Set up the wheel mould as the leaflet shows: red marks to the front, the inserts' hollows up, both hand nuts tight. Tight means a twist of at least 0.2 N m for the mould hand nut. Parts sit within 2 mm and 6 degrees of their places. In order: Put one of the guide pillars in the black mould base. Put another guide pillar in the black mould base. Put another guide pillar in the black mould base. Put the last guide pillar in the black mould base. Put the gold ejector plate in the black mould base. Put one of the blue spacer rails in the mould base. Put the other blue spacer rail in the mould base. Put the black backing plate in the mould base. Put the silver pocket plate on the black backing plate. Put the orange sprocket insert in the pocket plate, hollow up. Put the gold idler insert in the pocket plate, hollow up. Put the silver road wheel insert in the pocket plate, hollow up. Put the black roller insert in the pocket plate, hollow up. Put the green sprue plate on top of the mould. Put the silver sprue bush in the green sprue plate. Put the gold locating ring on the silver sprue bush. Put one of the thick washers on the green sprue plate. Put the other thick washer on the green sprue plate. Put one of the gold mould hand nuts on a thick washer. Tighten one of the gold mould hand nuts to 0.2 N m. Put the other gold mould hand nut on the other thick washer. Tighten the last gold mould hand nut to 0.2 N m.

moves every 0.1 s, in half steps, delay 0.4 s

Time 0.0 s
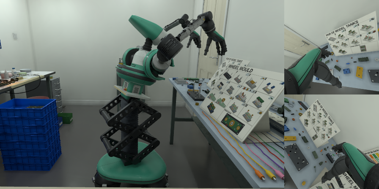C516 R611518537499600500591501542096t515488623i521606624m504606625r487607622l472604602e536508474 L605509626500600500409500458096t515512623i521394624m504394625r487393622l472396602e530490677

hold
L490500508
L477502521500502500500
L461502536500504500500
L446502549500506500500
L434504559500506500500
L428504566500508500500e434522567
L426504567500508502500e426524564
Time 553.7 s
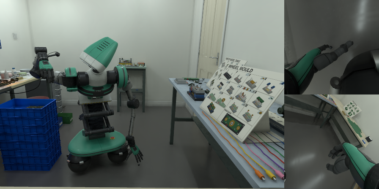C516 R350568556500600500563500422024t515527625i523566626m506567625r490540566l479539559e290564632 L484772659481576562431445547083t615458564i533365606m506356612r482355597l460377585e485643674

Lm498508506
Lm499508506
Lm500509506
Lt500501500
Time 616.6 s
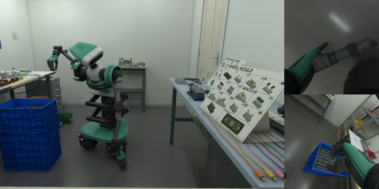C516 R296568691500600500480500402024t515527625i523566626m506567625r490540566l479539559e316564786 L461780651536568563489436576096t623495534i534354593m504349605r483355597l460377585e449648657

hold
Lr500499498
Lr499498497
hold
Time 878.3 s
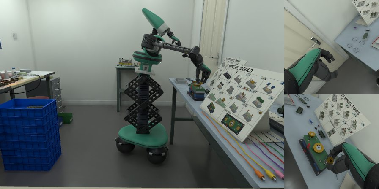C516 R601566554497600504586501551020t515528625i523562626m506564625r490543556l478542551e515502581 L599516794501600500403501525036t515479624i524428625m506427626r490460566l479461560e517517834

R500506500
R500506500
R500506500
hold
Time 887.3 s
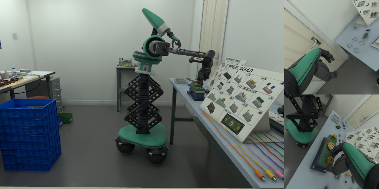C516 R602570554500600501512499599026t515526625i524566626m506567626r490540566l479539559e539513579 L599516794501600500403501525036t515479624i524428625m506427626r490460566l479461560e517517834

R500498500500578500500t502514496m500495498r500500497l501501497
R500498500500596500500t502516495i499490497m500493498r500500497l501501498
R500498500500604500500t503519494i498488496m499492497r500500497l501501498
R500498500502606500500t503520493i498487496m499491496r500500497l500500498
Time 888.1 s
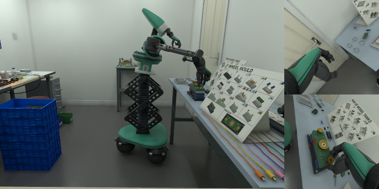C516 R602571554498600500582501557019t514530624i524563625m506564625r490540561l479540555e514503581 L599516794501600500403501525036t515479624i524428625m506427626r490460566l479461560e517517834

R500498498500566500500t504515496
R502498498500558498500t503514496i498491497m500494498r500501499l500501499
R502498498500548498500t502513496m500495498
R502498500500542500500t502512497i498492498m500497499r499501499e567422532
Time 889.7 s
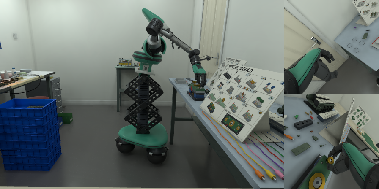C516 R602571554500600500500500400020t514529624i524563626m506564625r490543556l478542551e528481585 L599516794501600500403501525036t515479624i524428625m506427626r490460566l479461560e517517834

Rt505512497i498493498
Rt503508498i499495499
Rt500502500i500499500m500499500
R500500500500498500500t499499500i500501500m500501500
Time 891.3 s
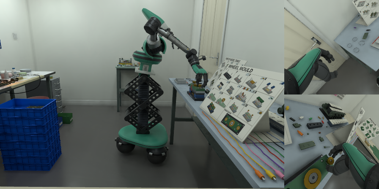C516 R602571554499600501559501419033t515523625i524570626m506570625r490540561l478539556e518473590 L599516794501600500403501525036t515479624i524428625m506427626r490460566l479461560e517517834

R498498496500458498500r500500502
R496500498500450498500r500500502
R498502502500444500500
R502502504500440500500
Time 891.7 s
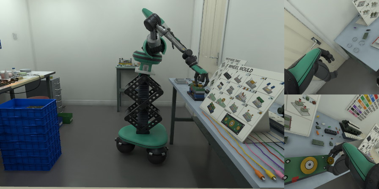C516 R602571554499600500586501448033t515523625i524570626m506570625r490540564l478539559e517472591 L599516794501600500403500525036t515479624i524428625m506427626r490460566l479461560e517517834

R502500502498428500500
R502500500498412500500
R500500500500402500500
R500500498500396500500
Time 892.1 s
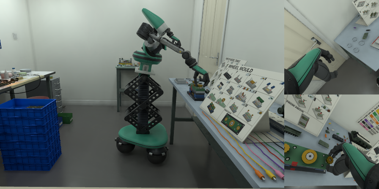C516 R601571554500600501599500483033t515523625i524571626m506570625r490540566l478539560e506491586 L599516794501600500403501525036t515479624i524428625m506427626r490460566l479461560e517517834

R500498498498394498500
R500500498498394500500
R498500498498400500500
R498502500498412502500
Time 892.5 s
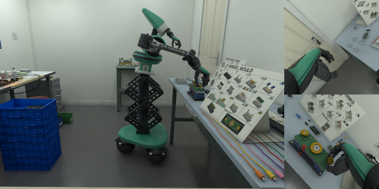C516 R602571554499600501588500547033t515523625i524571626m506570625r490540566l478539560e515505580 L599516794501600500403501525036t515479624i524428625m506427626r490460566l479461560e517517834

R498502498498436502500
R498502498498468504500
hold
hold
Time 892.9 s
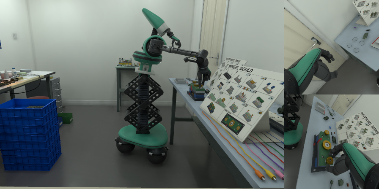C516 R602570554501600501532499595033t515523625i524571626m506570625r490540566l478539560e534511578 L599516794501600500403501525036t515479624i524428625m506427626r490460566l479461560e517517834

R500500500500500500500
R500500500
hold
Rt500506500i500493500m501495500
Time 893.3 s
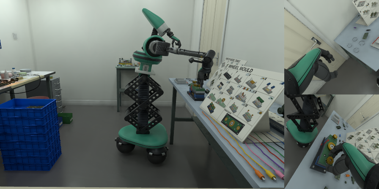C516 R602570554500600500511500599033t515523625i524571626m506570625r490540566l478539560e539512579 L599516794501600500403501525036t515479624i524428625m506427626r490460566l479461560e517517834

hold
R500500500500502500500i500493500m500495500
Rt501503499i500497499m500499499
R500500500500512500500t501513497i499493498m499495498r500500498l501500498
R500500500500536500500t502522493i498489496m499490496r500500497
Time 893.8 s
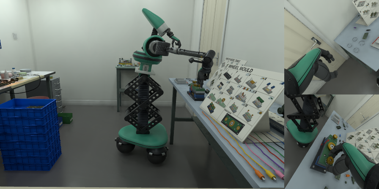C516 R602571554500600500511500599027t515525625i524567626m506568625r490540566l478539560e539513579 L599516794501600500403501525036t515479624i524428625m506427626r490460566l479461560e517517834

R498498500500562500500t503526490i498487495m499489495l501500497
R498498500500586500500t503524491m500490496r500500497
R500498500502600500500t503523492i498487496r500500497l501500497
R500498502502606500500t504522493
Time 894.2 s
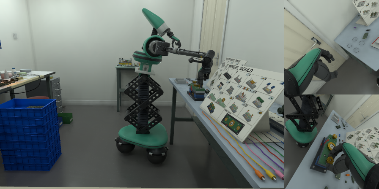C516 R602571554500600500518500598020t515529624i524564626m506564625r490540565l479539559e535511578 L599516794501600500403501525036t515479624i524428625m506427626r490460566l479461560e517517834

R500498502500606500500t504521493m500491497r500500497l500500498e409462522
R500498500500604500500t504519494i497489497l500500498
R500498500500596498500t504516495i498491497m500493498r500501497l500500498
R500498500500582498500t504514496i498492497m500494498l500501498
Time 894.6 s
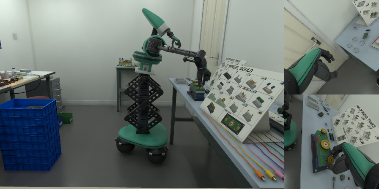C516 R602571554499600500574501567018t514530624i525563625m506564624r490540561l479539556e516504580 L599516794501600500403501525036t515479624i524428625m506427626r490460566l479461560e517517834

R500498500500570500500t503512497i498492498m500495499
R502498500500564500500t503511497r499501499l500501499
R502498500500554500500t502512497m500495498l500501499
R502498500500546500500r500501499
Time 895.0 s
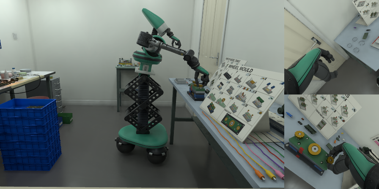C516 R602571554499600500600501500019t514530624i525563626m506564625r490540558l479539553e506493585 L599516794501600500403501525036t515479624i524428625m506427626r490460566l479461560e517517834

R502500500500542500500t502511497i499493497m500497498r500501499l500501499
R500500502500540500500t502510497i499494498m500497499e545456521
R500500502502542500500m500498499r500502499e498504498
R500500500502562500500t503512497i498493498m500495499e479536477
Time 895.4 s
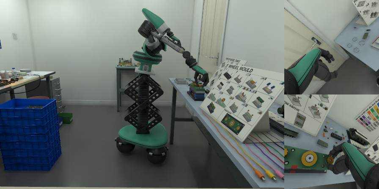C516 R602571554499600500591501458020t515529624i524563626m506563625r490541557l478541552e515474590 L599516794501600500403501525036t515479624i524428625m506427626r490460566l479461560e517517834

R500500500500586500500t504517495i498491497m500493497r500501500
R502500500500602500500t505518495i498490497m499492497
R502500500500606500500
R502498500500598502500
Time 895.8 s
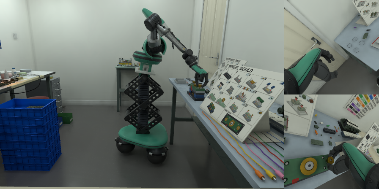C516 R602571554499600501573501431020t514529624i524563625m506564625r490543556l478542551e519472591 L599516794501600500403501525036t515479624i524428625m506427626r490460566l479461560e517517834

R500500500500584502500t504517495i498491497m500494498
R500500500502556502500
R500498500502524502500t504516496i499492498
hold
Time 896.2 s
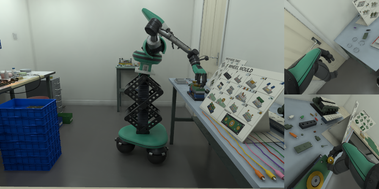C516 R602571554501600500509500400019t514529624i524562625m505563624r490543556l478542551e526481585 L599516794501600500403501525036t515479624i524428625m506427626r490460566l479461560e517517834

R498500500500502500500t505515496
Rt505514496i498493497m500495498
R500500500t505512497i498494498
Rt504511497m500496499
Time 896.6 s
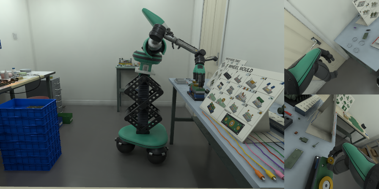C516 R602571554500600500476500403019t514529624i524562625m506564625r490543556l478542551e530487582 L599516794501600500403501525036t515479624i524428625m506427626r490460566l479461560e517517834

Rt501505499i500497500m500498500
Rt499500500i501500500m500501500
R500500500502498500500t500499500i501501500
Rt500499500i500502500m500502500
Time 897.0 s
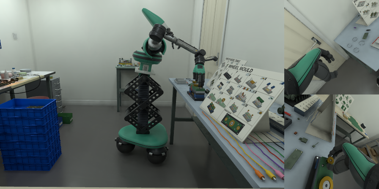C516 R602571554500600500475500403019t514529624i524563625m506563625r490543556l478542551e530487582 L599516794501600500403501525036t515479624i524428625m506427626r490460566l479461560e517517834

R500500502502482502500t501498500i500502500m500502500
R500500502500456502500t501497500i500504500m500504500
R498500500500430500500t501496500i500506500m500506500r500498503l500499504
R498500500500408498500t501498500m501504500r500499503l500499503
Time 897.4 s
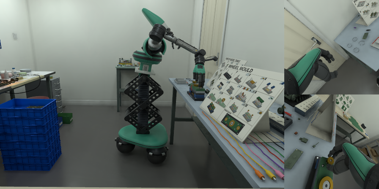C516 R602571554500600500476500403023t513527625i524564626m505565625r490543556l478542551e530487583 L599516794501600500403501525036t515479624i524428625m506427626r490460566l479461560e517517834

R498498500500398498500i499503500m501501500r500498506l501498506
R498498502500398500500l501499503
R498498502500414500500l500500503e483468524
R498498500500438498500r500500502l500500502e507466522
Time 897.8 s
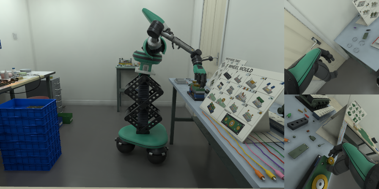C516 R602571554500600500525500403032t514523625i524570626m506571625r490542558l478541554e523478587 L599516794501600500403501525036t515479624i524428625m506427626r490460566l479461560e517517834

R500498498500454498500r500500502l501499502
R500498496500460498500r500500502l501499502e484512496
R498498496500460498500r500500502
R498500498500454500500
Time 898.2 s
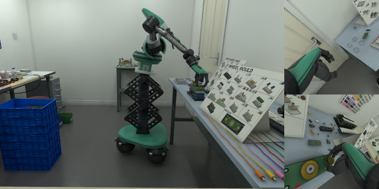C516 R602571554499600501577501436032t515523625i523571626m506570625r490541563l478540557e519471592 L599516794501600500403501525036t515479624i524428625m506427626r490460566l479461560e517517834

R498502500500446500500
R500502502500440500500
R502500502500436500500
R502500500500422500500r500499501
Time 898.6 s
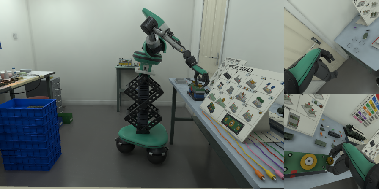C516 R602571554499600500593501463032t515523625i523571626m506570625r490541565l479539559e511479589 L599516794501600500403501525036t515479624i524428625m506427626r490460566l479461560e517517834

R500500500498406498500
R500498500498396498500
R500498498498394500500
R500500498498394500500
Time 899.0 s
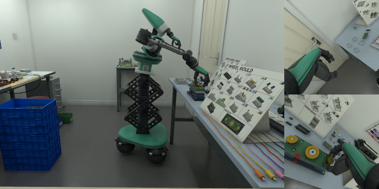C516 R602571554499600501599501511032t515523625i523571626m506570625r490541566l479539559e507498584 L599516794501600500403501525036t515479624i524428625m506427626r490460566l479461560e517517834

R500500498498394500500
R498502498498404502500
R498502500500422502500
R498502500500454502500
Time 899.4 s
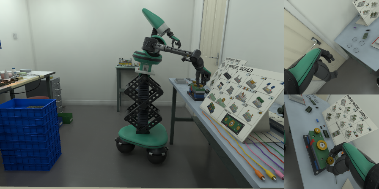C516 R602571554501600500563500578032t515523625i523571626m506570625r490540566l479539559e522508579 L599516794501600500403501525036t515479624i524428625m506427626r490460566l479461560e517517834

R498502498498482504500
hold
hold
Rt500503500i500496500m500498500
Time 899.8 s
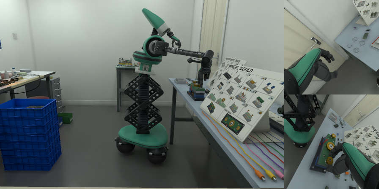C516 R602571554501600501512498599032t515523625i523571626m506570625r490540566l479539559e538513579 L599516794501600500403501525036t515479624i524428625m506427626r490460566l479461560e517517834

Rt500506500i500494500m500495500
R500500500500502500500i500494500
R500500500500506500500t500505500i500495500m500495500
R500500500500526500500t500504499i500497499m500499500
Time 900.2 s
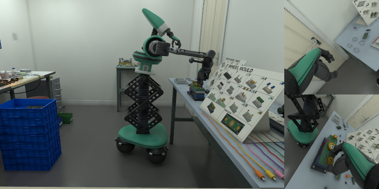C516 R602571554499600501510500600031t515524625i523570626m506570625r490540566l479539559e539513579 L599516794501600500403501525036t515479624i524428625m506427626r490460566l479461560e517517834

R500500500500552500500t501514496i499493498m500495498r500501498l500501498
R498498500500578500500t503524491i498489496m499491496r500500497l500500497
R498498502500596500500i498488496l501500497
R500498502502604500500i498487496m499490496r500500497l501500497
